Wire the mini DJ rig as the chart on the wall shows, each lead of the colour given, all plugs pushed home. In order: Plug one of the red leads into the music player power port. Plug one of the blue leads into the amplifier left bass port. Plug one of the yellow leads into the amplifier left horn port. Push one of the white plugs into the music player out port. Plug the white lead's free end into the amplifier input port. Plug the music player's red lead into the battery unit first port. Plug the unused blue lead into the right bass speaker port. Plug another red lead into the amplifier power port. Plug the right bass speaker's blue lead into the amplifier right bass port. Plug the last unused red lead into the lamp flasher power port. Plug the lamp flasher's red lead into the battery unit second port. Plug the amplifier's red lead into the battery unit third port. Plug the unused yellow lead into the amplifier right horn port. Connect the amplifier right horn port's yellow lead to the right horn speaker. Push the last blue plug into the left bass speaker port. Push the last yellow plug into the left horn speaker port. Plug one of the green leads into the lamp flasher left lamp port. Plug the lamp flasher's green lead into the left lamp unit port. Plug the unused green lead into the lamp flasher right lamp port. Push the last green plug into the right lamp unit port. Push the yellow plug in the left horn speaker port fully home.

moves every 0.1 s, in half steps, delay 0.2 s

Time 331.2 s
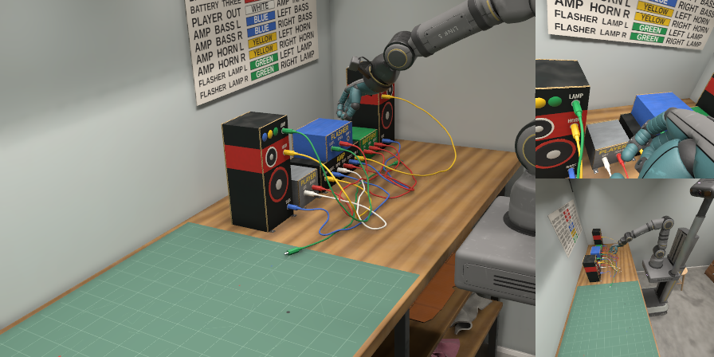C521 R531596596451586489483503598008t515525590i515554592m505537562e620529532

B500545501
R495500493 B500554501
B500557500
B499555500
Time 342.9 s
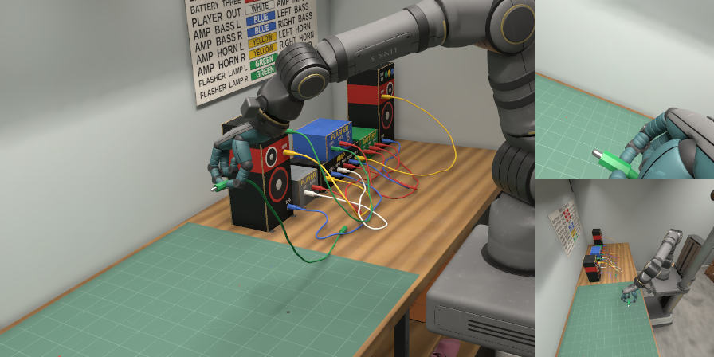C521 R475584474476592470431505572003t516528590i515548592m505538554e582532493

R479404418493496517500i501494497
R480398424493496517500t501506497i501493496
R483398434495496515500t500507497
R486400448495496515500e477514472
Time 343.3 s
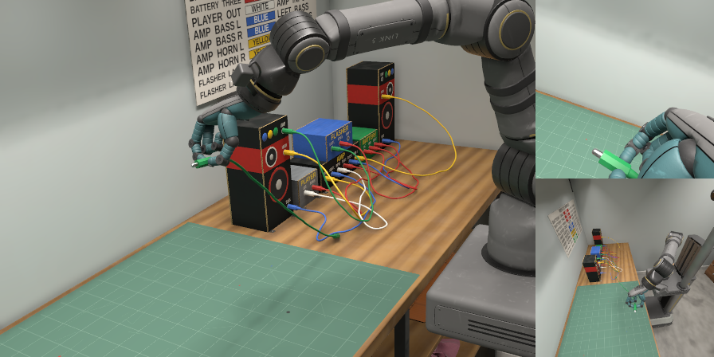C521 R471569460469589467429501570002t516528590i516548592m505538553e578534490

R492410467496496512500t500508497i501493496
R497426480497496510500
R499450492498498507500t501506498i501494497
Rt501504499i501496499
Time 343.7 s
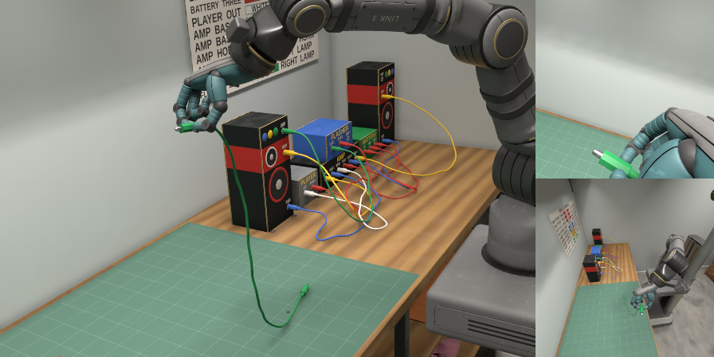C521 R469554451464586464427498569002t515528590i515548592m505538553e575536486

Rt501503499
Rm500500501
hold
hold
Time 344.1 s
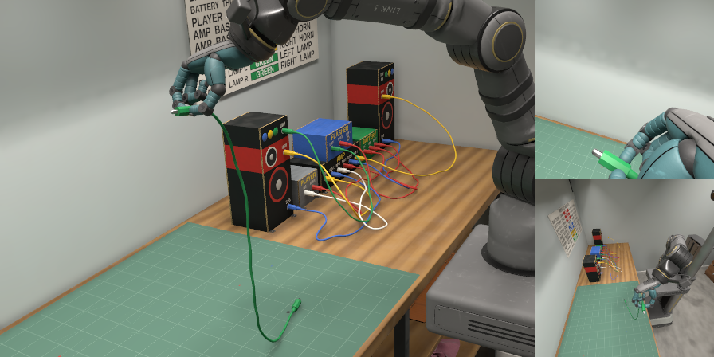C521 R468549450462585464427496568002t516528590i516548593m505538553e574537485

hold
hold
R500498506
hold
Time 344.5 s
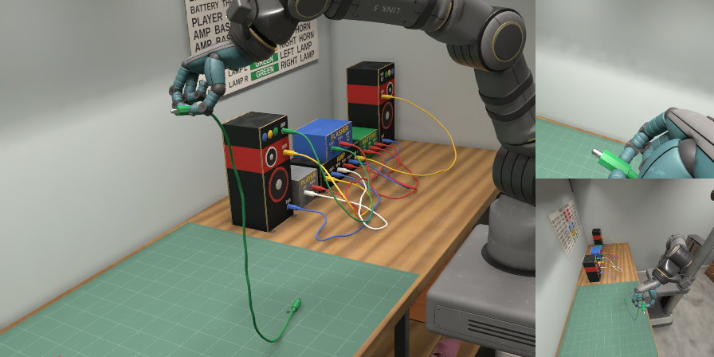C521 R468549450462585464427496568002t516528590i516548593m505538554e574537485

hold
hold
hold
hold
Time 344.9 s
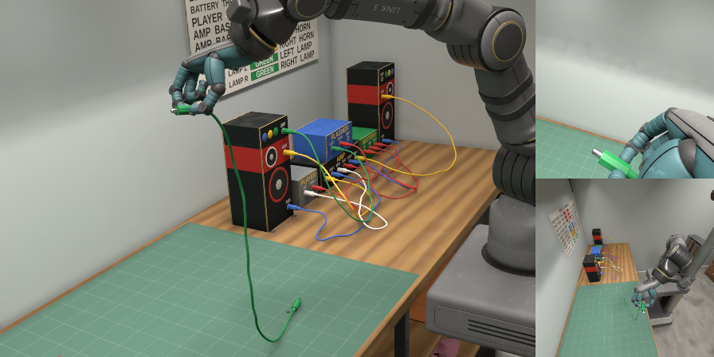C521 R468549450462585464427496568002t516528590i516548593m505538554e574537485

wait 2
B500499500
B500492500
B500478500
B500463500
B500450500
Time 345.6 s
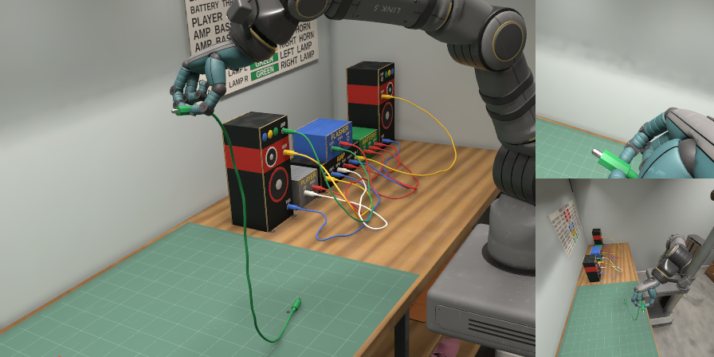C521 R469550452462585464427496568002t516528590i516548593m505538554e574537486

B499443500
B499442500
B499446499
B500454499
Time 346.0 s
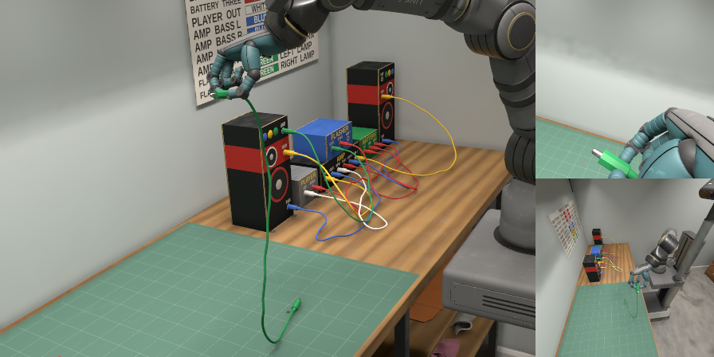C521 R481549470462585463427496568002t516528590i516548593m505538554e585537502

B500467500
B500483501
hold
hold
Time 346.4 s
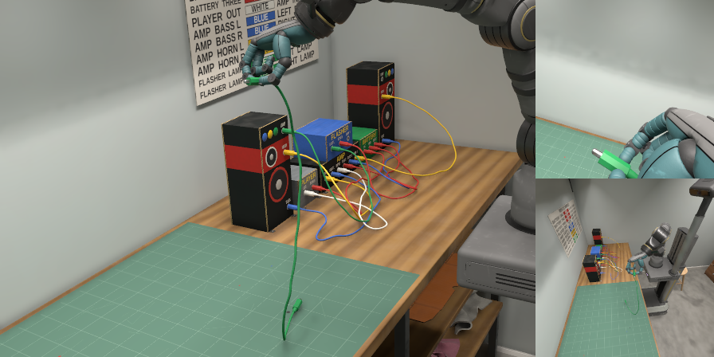C521 R490549485462585463427497568002t516528590i516548593m505538554e595537518

hold
hold
hold
hold
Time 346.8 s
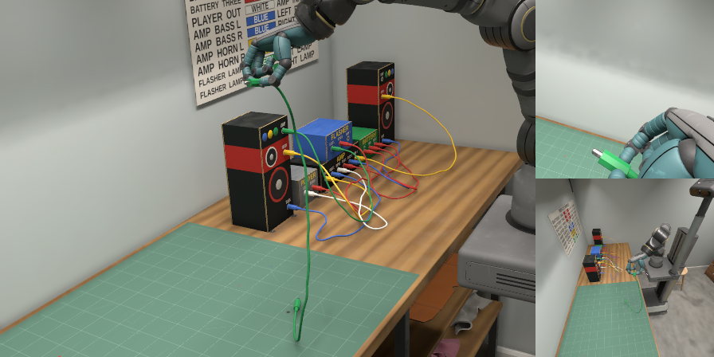C521 R490549484462585464427496568002t516528590i516548593m505538554e596537519

hold
hold
hold
hold
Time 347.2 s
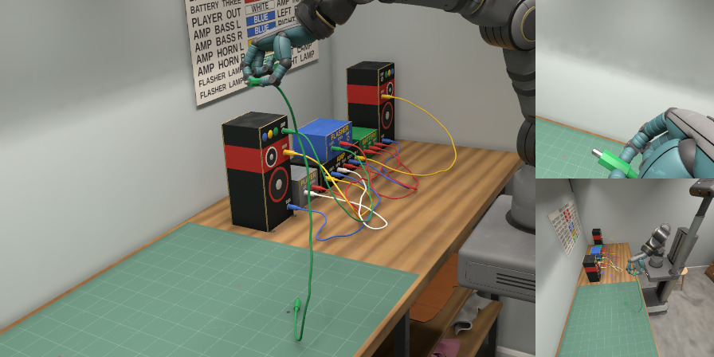C521 R490549484462585464427496568002t516528590i516548593m505538554e596537519

hold
hold
hold
hold
hold
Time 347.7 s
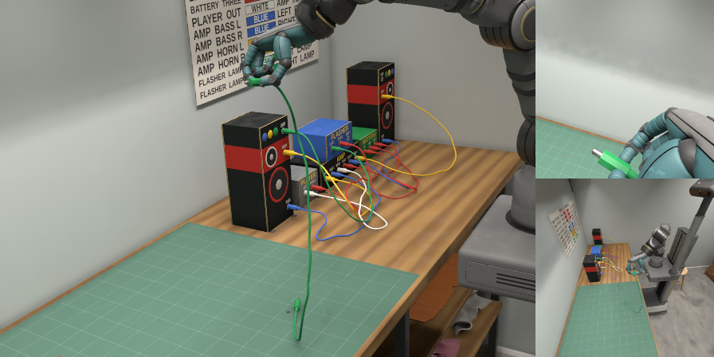C521 R490549484462585464427496568002t516528590i516548593m505538554e596537519

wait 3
R505492515502502499500
R511486530501506497500
R519490555504512494500
R526502574504514494500
R533520594508518493500
R541532611507522491500
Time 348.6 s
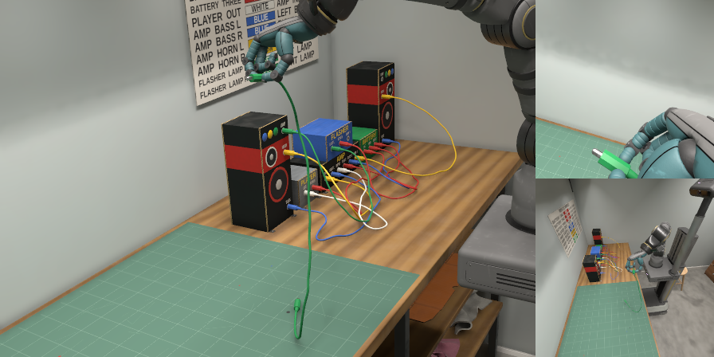C521 R491548488462586465429497570002t516528590i516548593m505538554e597536520

R545540622509524490500i501495497
R547546626509526490500t500504498i501494496
R547550628509526490500t500505498i501493496m500500499
R547552628509528490500t500506498i501493496
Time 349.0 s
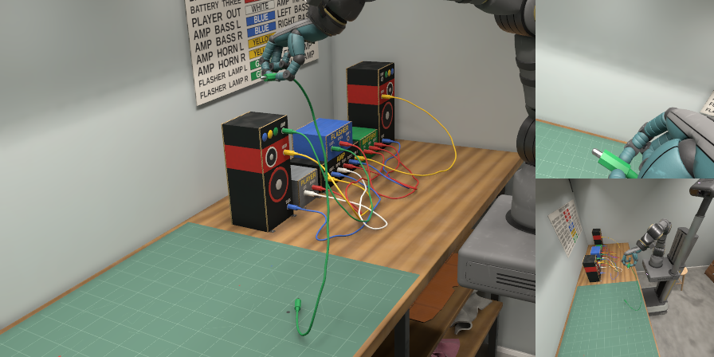C521 R497552504462588473437496577002t516528590i516548593m505538554e605532525

R547552628510528492500t500507498i501493496
R547552628510528492500t500508497i501492495
R547554628509528495500t501508497
R547556628509528495500
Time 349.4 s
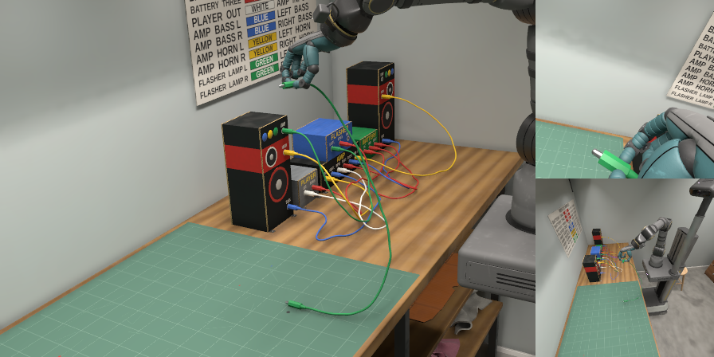C521 R504560524463591483449495586002t516528590i516547592m505538553e613530531

R547556628507528495500
R547556626507528495500
R547556626506530498500
R547556626506530498500t501507497i502493497
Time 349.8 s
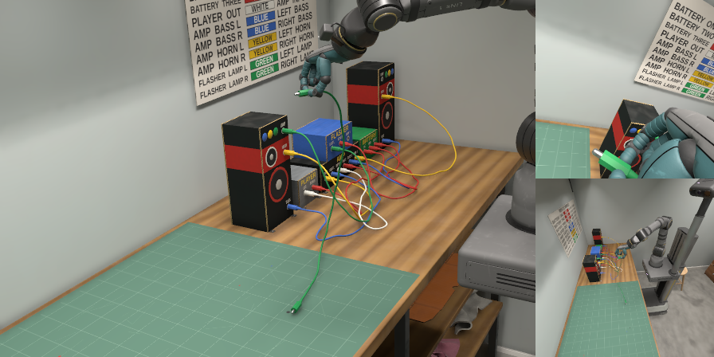C521 R512569544463593493462492592002t516528590i515547591m505538553e620529534

R547556626504530501500t501505498i501496498m500500499
R547558626503530501500t500503499m500500501
R545560626501530502500
R545560626499530503500i500496498
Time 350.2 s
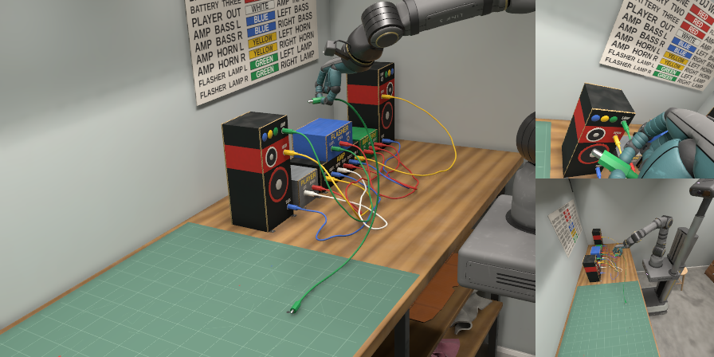C521 R519578564463593501477489597002t516528590i516548592m505538553e623529536

R545558626499528504500
R547558626498528505500t501505498
R547558626496528506500i501495498
R547560626496530506500t501506497i501495497m500500499
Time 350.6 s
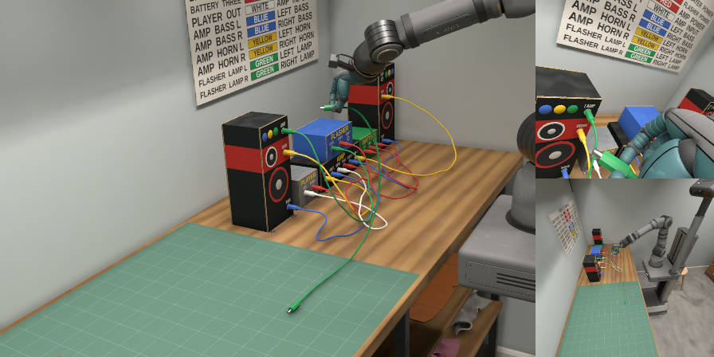C521 R526588584463593507493489599003t515527591i515548592m505538554e622529536

R545558628494528508500t500507497i501494497
R545558628494528508500t500508496i501493496
R545558628493528509500
R545560626492528507500t501508496e419520522
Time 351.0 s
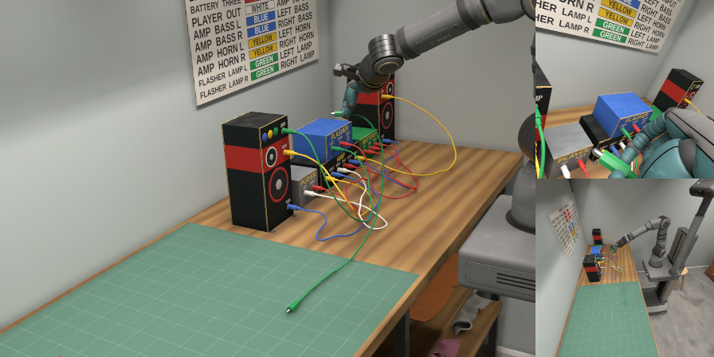C521 R533597604461592511509492599002t516527590i515547592m505538553e616530537

R543560627493526509500
R541560628493526509500
R542560630491526510500e441536574
R542562630488526508500e461540594
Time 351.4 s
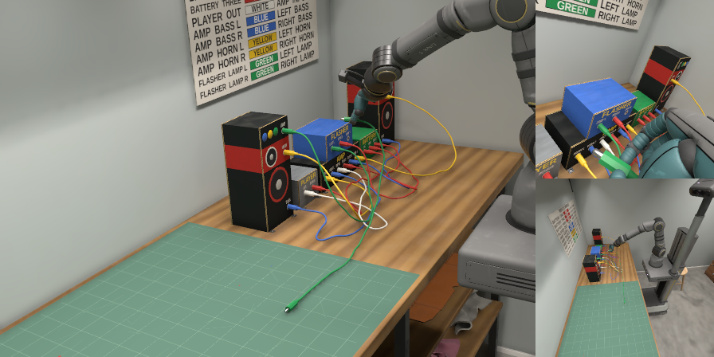C521 R540607624459590512524498597002t515528590i515547592m505538553e604532541

R542564630488524508500e479544609
R539564628487524511500e495552616
R535564628487524511500e507562621
R531566625487524511500e516572622
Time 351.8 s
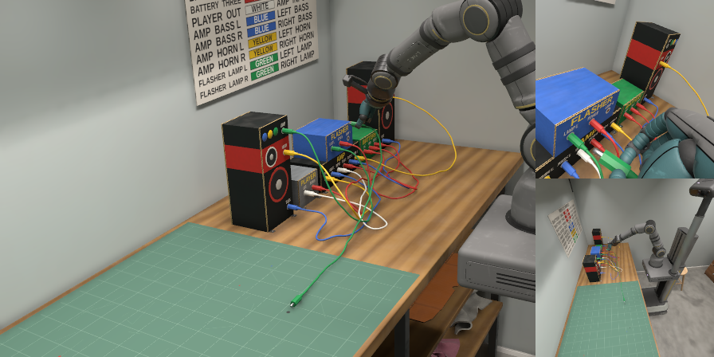C521 R547616644457589513537504593002t516528590i515547592m505538553e596538554

R525564618486524509500e522582617
R520560610488522508500e525588608
R508554595490518508500e521590590
R500546577494512506500
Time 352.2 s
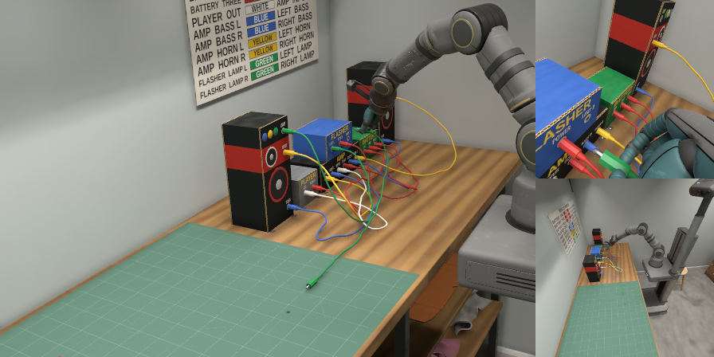C521 R552627664454588512548513587002t516528590i515547592m505538553e597549573

R492536554498508505500
R487526534
R490516519501502502500
Rt500507497i501494497
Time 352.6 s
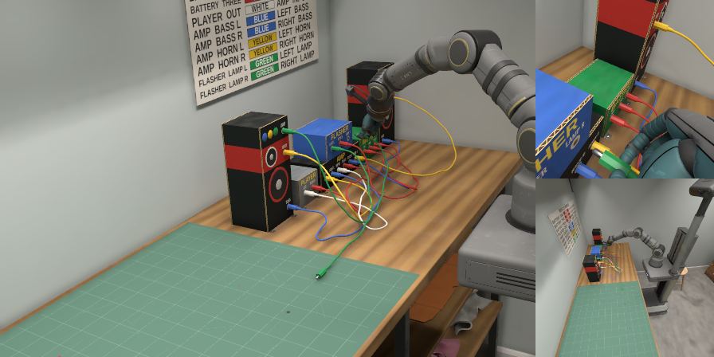C521 R552635677453587512555519582002t516528590i515547592m505538553e600562586

Rt501504498i501496498
Rt500503499i500497499
Rm500500501
hold
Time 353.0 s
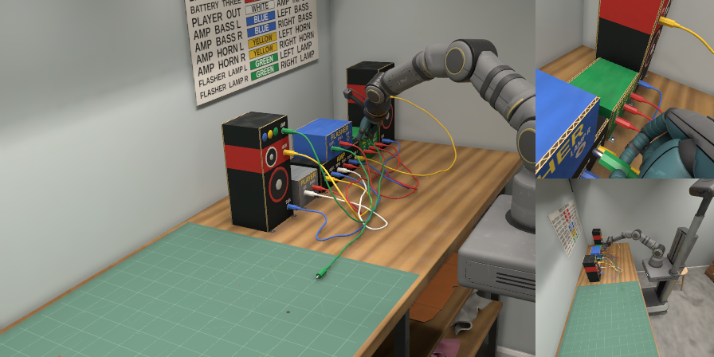C521 R551637680452587512555519581002t516528590i515548592m505538553e599566587

Rt500504498
hold
R499498498
hold
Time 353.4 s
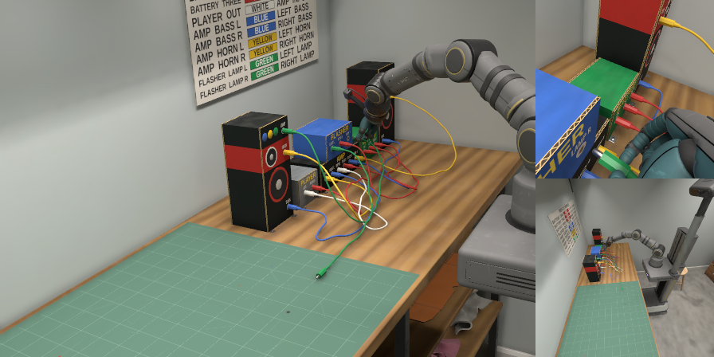C521 R551637680452587512555519581003t516527590i515548592m505538554e599566587

hold
R499500498
hold
hold
hold
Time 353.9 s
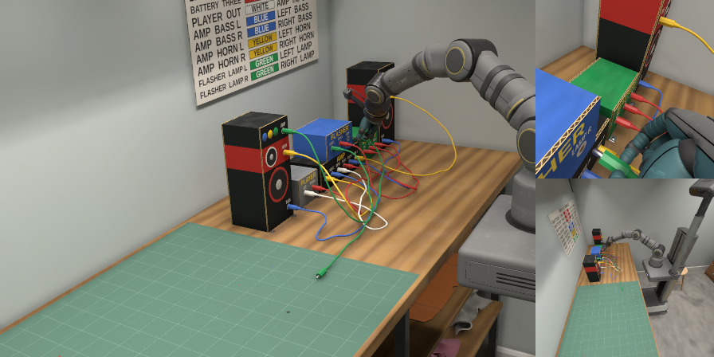C521 R551637679452587512555519581003t516528590i515548592m505538554e599566587

R495498504496490495500i501496498
R490496508492482490500t500505498
R490498508492484490500
R492498507
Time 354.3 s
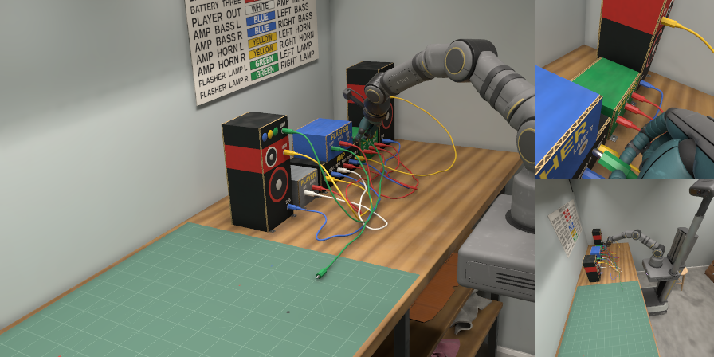C521 R551637679453587511554519582003t516528590i515548592m505538554e599566587

R491498505
R491498505
R489500506
R489498506
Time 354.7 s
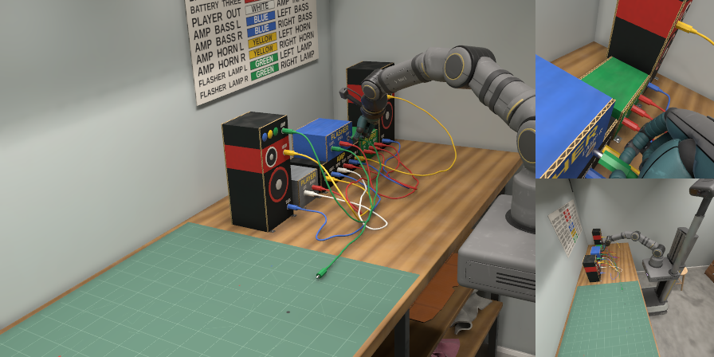C521 R549637680456589505550520585002t515528590i516548592m505538554e599570589

hold
Rt502505498i501494497m500500499
Rt502506497
R496500501500498500500t502507497i501493496
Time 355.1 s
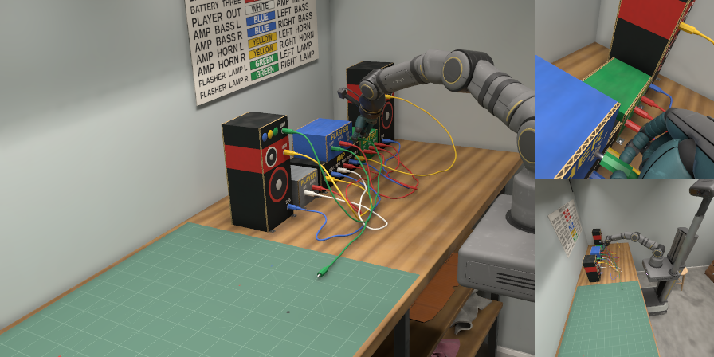C521 R548637681456589505550520584002t515528590i516548592m505538554e598572590

Rt502508497i502492496
Rt502509496i502491495
hold
hold
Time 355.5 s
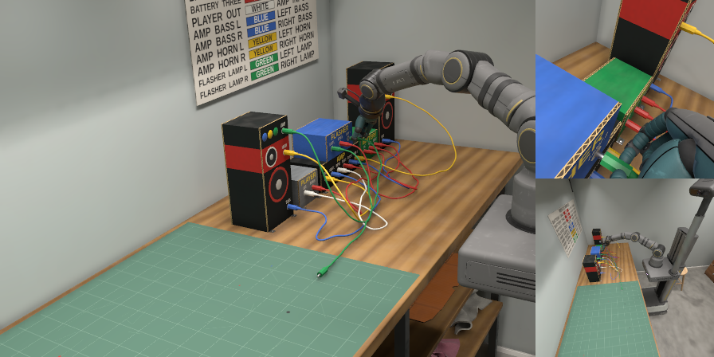C521 R548637681456590505549520585002t515528590i516548592m505538553e598573590

hold
hold
R491498499503500503500t502513494i501487492e505498502
R487496498505502507500t503514493i502486491
R483496500506502511500t503515492i502485490
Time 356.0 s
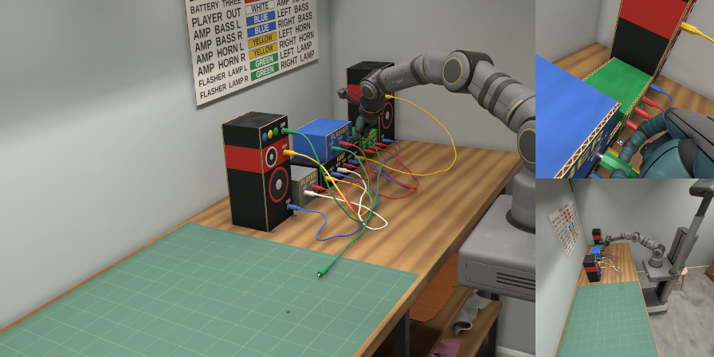C521 R548637681456590505549520585002t515529590i517548592m505538553e598573590

R484496502507502513500
R482498504i503485491
R480498505
R479498505
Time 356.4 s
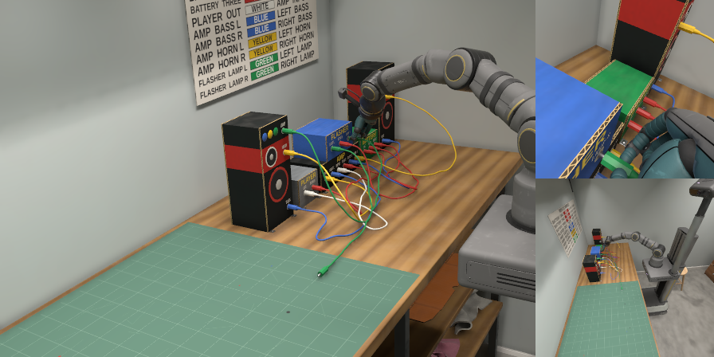C521 R547637681452587508550520585001t515529590i515548592m505538553e599572590

R479498505
R480498505
hold
hold
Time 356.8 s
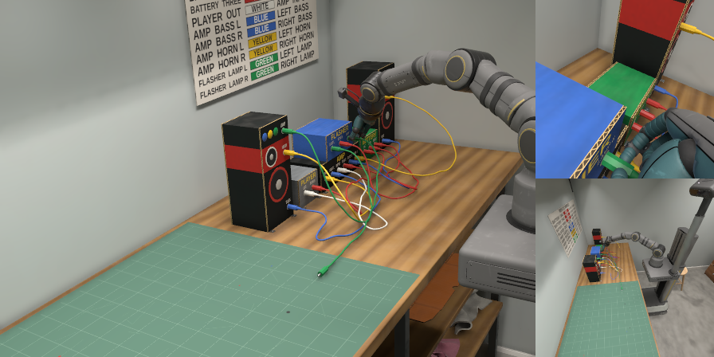C521 R546637682450586509550520585001t515529589i515548592m505538553e599573590

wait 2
R494498500t502507497i502491495
R500498500t501500500i500499500
Rt500499500i500501500
R500498500t500498500i499501500
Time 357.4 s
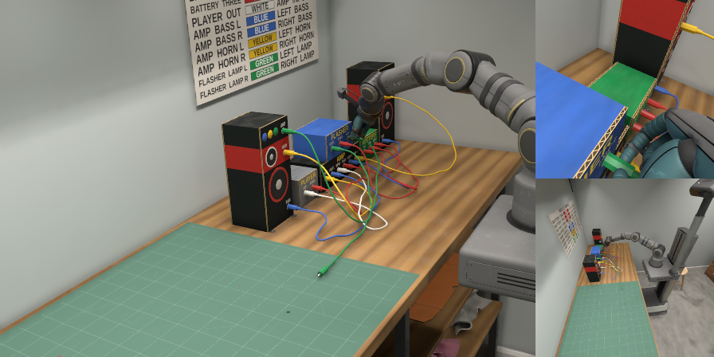C521 R546637682450586509549520585001t514529589i516548592m505538553e599573590

R506490498t500498500i500502500
R515478495t500497500i500502499
R526466491504498505500i500502499
R536458487508496510500t500499500i499503499m500499502
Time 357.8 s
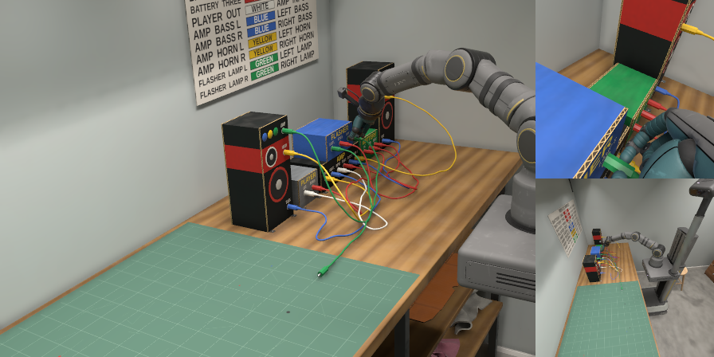C521 R546637682450586509549520585004t514527590i515551593m505538553e599572590

R541460485516492520500m500500505
R545464482523488528500t500500501m500500505
R545472478527484535500m500500505
R548476474530482536500i500499500m500500504
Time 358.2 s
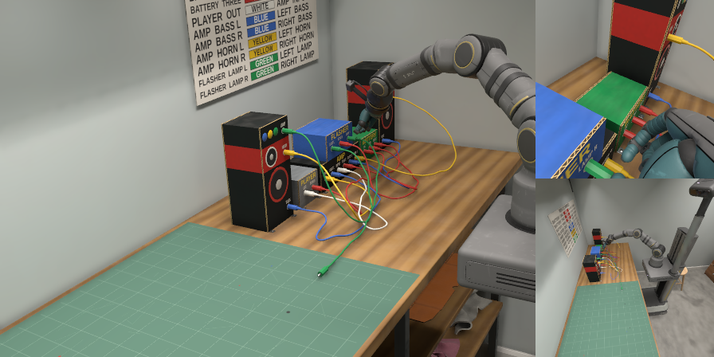C521 R551631681446583511547519587007t514526590i515554592m505537555e605563588

R549482472532480535500i500499500m500499504
R549484472532480535500e538468480
R549488470534480535500e536480489
R549492472535478532500e540492499
